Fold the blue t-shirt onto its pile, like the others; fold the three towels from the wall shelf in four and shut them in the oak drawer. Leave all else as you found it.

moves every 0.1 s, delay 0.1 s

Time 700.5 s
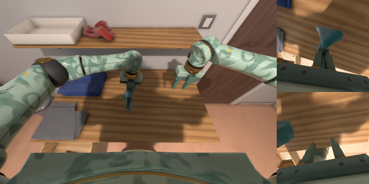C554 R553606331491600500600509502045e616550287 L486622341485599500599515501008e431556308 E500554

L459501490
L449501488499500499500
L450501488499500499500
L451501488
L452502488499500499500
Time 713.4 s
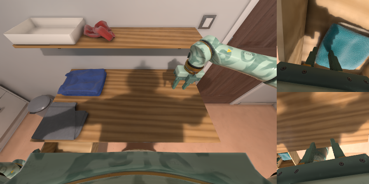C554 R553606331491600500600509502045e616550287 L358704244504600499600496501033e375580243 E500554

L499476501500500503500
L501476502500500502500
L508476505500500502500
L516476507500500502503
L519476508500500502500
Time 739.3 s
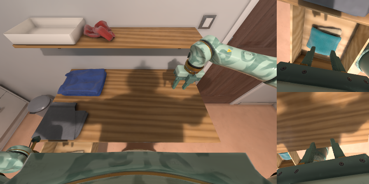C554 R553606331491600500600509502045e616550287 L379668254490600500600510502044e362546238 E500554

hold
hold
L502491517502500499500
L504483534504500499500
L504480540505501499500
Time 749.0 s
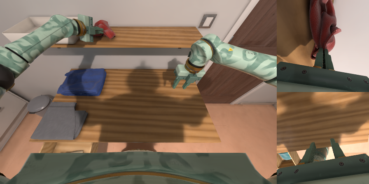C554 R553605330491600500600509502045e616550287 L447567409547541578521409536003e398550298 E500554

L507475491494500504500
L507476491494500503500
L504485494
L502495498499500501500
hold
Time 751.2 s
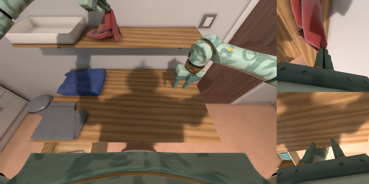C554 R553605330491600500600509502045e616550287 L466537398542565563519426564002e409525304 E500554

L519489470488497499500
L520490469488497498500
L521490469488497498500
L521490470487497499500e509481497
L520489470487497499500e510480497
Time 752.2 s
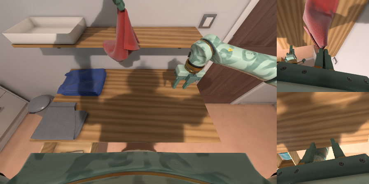C554 R553605330491600500600509502045e616550287 L486531367539584538505457590002e413510301 E500554

L506518469491496500500
L506518469491495500500
L506517470491495499500
L505518472492496499500
L503522479493498499500
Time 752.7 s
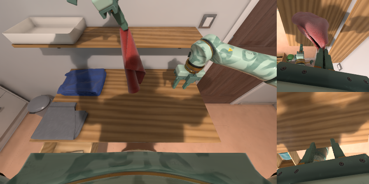C554 R553605330491600500600509502045e616550287 L489541351537589528496472596002e408509299 E500554

L501525488495500499500
L500526494496501499500
L500526495496501498500
L500525493497501498500
L500524493497501498500
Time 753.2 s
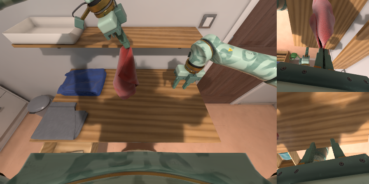C554 R553605330491600500600509502045e616550287 L490555344539590519495481598002e405516300 E500554

L500515496
hold
hold
hold
hold
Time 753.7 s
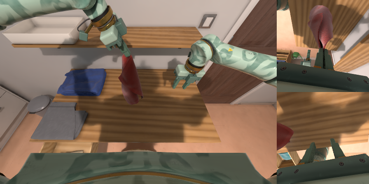C554 R553605330491600500600509502045e616550287 L490562342540590517495484599002e404520300 E500554

hold
hold
hold
hold
hold
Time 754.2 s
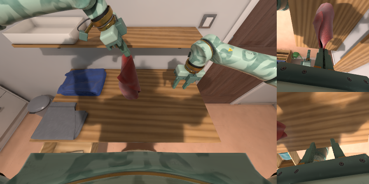C554 R553605330491600500600509502045e616550287 L490561342540590517495484599002e404520300 E500554

hold
hold
hold
hold
hold
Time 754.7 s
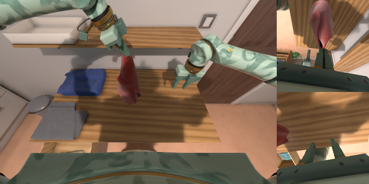C554 R553605330491600500600509502045e616550287 L490561342540590517495484599002e404520300 E500554

hold
hold
hold
hold
hold
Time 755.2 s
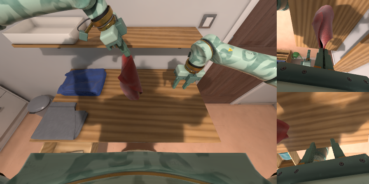C554 R553605330491600500600509502045e616550287 L490561342540590517495484599002e404520300 E500554

hold
hold
hold
hold
hold
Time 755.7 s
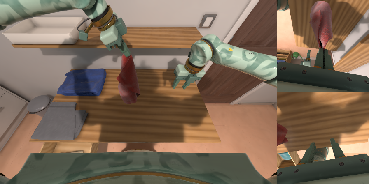C554 R553605330491600500600509502045e616550287 L490561342540590517495484599002e404520300 E500554

hold
hold
hold
hold
hold
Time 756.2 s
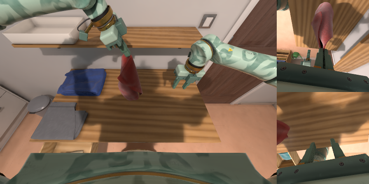C554 R553605330491600500600509502045e616550287 L490561342540590517495484599002e404520300 E500554

hold
hold
hold
hold
hold
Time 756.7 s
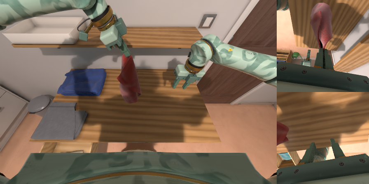C554 R553605330491600500600509502045e616550287 L490561342540590517495484599002e404520300 E500554

hold
hold
hold
hold
hold
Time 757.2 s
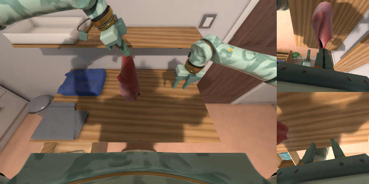C554 R553605330491600500600509502045e616550287 L490561342540590517495484599002e404520300 E500554

hold
hold
hold
hold
hold
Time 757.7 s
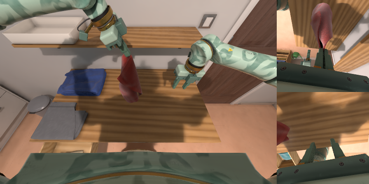C554 R553605330491600500600509502045e616550287 L490561342540590517495484599002e404520300 E500554

hold
hold
hold
hold
hold
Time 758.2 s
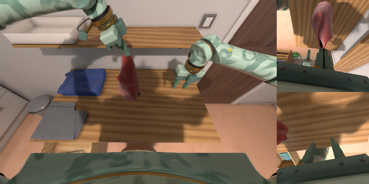C554 R553605330491600500600509502045e616550287 L490561342540590517495484599002e404520300 E500554

hold
hold
hold
hold
hold
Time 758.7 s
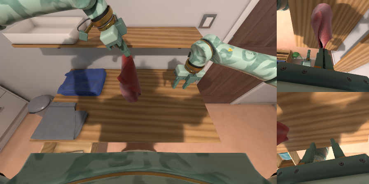C554 R553605330491600500600509502045e616550287 L490561342540590517495484599002e404520300 E500554

hold
hold
hold
hold
hold
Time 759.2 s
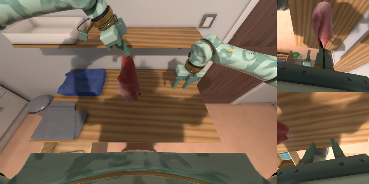C554 R553605330491600500600509502045e616550287 L490561342540590517495484599002e404520300 E500554

hold
hold
hold
hold
hold
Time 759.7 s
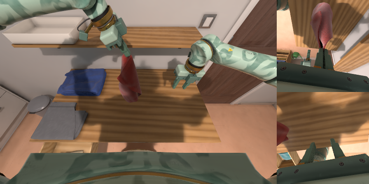C554 R553605330491600500600509502045e616550287 L490561342540590517495484599002e404520300 E500554

hold
hold
hold
hold
hold
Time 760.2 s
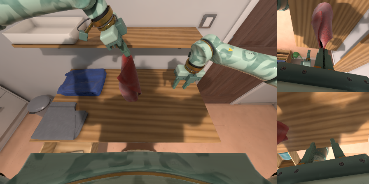C554 R553605330491600500600509502045e616550287 L490561342540590517495484599002e404520300 E500554

hold
hold
hold
hold
hold
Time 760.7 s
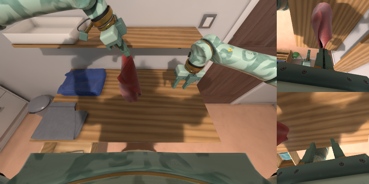C554 R553605330491600500600509502045e616550287 L490561342540590517495484599002e404520300 E500554

hold
hold
hold
hold
hold
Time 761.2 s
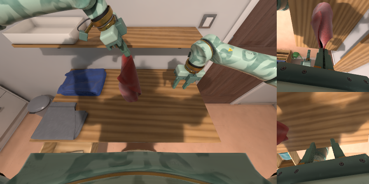C554 R553605330491600500600509502045e616550287 L490561342540590517495484599002e404520300 E500554

hold
R497498500503496504500
R494497501506492508500
R493497501508490509500
R493497502509490509500
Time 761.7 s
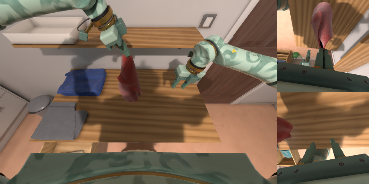C554 R551604331483598505598516510045e618551285 L490561342540590517495484599002e404520300 E500554

R492497502508490509500
R492496502508490509500
R492496502508490509500
R492496501508490509500
R492496501508490509500
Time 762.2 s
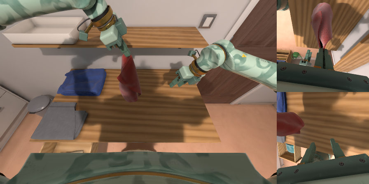C554 R547602332465592515590529532045e622554279 L490561342540590517495484599002e404520300 E500554

R492496501508490509500
R492496501508490509500
R492496501509490509500
R492497501511490508500
R492498501513491507500
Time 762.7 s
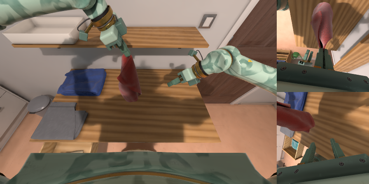C554 R542600333447582521576536553045e625556273 L490561342540590517495484599002e404520300 E500554

R491499500514492507500
R490498500514492508500
R491498501514492508500
R491499501514492507500
R491498501514492507500
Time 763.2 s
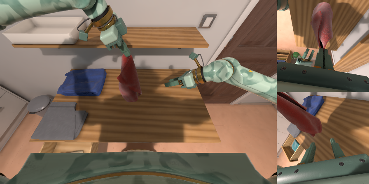C554 R538600334432567531562529573045e627560267 L490561342540590517495484599002e404520300 E500554

R491498500514492507500
R491498499514492507500
R491498499514492508500
R491498500514492508500
R491498500514492507500
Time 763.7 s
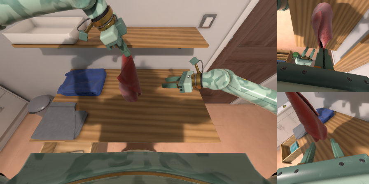C554 R533599334419548535547515587045e627564263 L490561342540590517495484599002e404520301 E500554

R491498499514491507500
R492498499513492507500
R495499499509495505500
hold
hold
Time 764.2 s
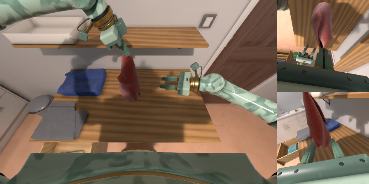C554 R529598334411531533535500594045e624573261 L490561342540590517495484599002e404520300 E500554

hold
L500500499501504500500
L500500499502508500500
L500499500502510500500
L500499500502510501500
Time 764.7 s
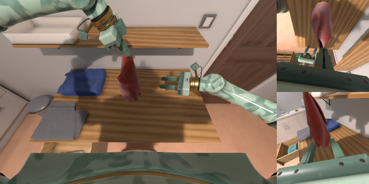C554 R529598334411531533535500594045e624573261 L490562342542590515503482598002e403521301 E500554

L500499500502510501500
L500500499502510501500
L500500499503510500500
L500499499503510500500
L500499500502509501500
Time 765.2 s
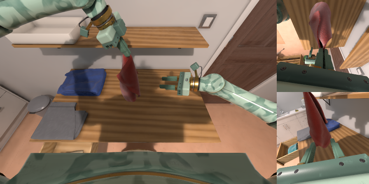C554 R529598334411531533535500594045e624573261 L490561342543590511522478595002e404524301 E500554

L500500500502509501500
L501500499503510500500
L500499499503510500500
L499499500502510501500
L500499500502509501500
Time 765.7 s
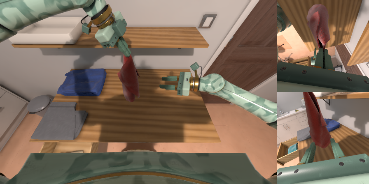C554 R529598334411531533535500594045e624573261 L490561342544590508538474589002e405526302 E500554

L500500499502506500500
L500500499
hold
hold
hold
